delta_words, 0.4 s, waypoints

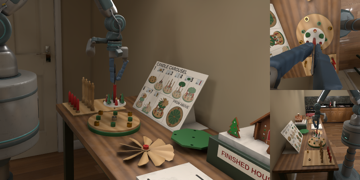R -82 269 1201, 2 100 1, -100 2 -5, 7. Base. Camera 481, 1 25 97, 100 -5 0

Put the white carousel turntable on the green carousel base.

R down 9 close 7 B500500500
